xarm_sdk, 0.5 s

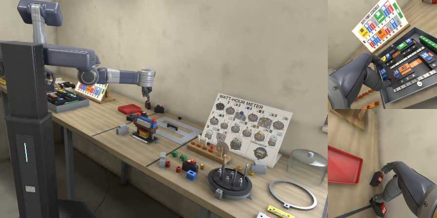R 583 -476 105, 8 -18 -98, 92 39 0, 80, tips 15 -1 124, 24 94 125, 7 94 125, -10 40 66, -22 39 60. L 557 240 144, 0 1 -100, -81 59 0, 39, tips 16 -16 124, 24 -70 125, 7 -69 126, -10 -43 56, -22 -42 51. Base. Camera -1147 -631 658, 94 1 -34, 4 -100 9
right.set_servo_cartesian([582.8, -476.3, 104.6, 179.9, 11.0, 112.7])
right.set_gripper_position(708)
right.move_thumb(14.9, -0.6, 124.2)
right.move_index(23.8, 94.3, 125.4)
right.move_middle(6.7, 94.3, 125.1)
right.move_ring(-10.0, 40.5, 66.1)
right.move_little(-21.5, 39.1, 59.5)
left.set_servo_cartesian([556.9, 240.4, 143.7, 179.9, 0.3, -126.1])
left.set_gripper_position(342)
left.move_thumb(16.0, -16.0, 124.5)
left.move_index(24.3, -69.9, 125.5)
left.move_middle(7.0, -69.4, 126.0)
left.move_ring(-10.0, -43.2, 55.7)
left.move_little(-22.0, -42.2, 50.5)
base.move(0.0, 0.0, 0.0)

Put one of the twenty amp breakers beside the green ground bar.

right.set_servo_cartesian([601.1, -475.0, 106.5, 179.9, 11.1, 112.7])
right.set_gripper_position(711)
right.move_index(23.8, 94.5, 125.3)
right.move_middle(6.7, 93.7, 125.0)
right.move_ring(-10.1, 40.2, 65.8)
right.move_little(-21.0, 39.2, 59.0)
left.set_servo_cartesian([556.8, 241.6, 143.8, 180.0, 0.2, -126.1])
left.set_gripper_position(209)
left.move_thumb(16.8, -38.2, 119.6)
left.move_index(23.0, -60.0, 123.3)
left.move_middle(6.0, -58.2, 122.5)
left.move_ring(-10.1, -43.4, 55.6)
left.move_little(-21.4, -41.3, 50.9)
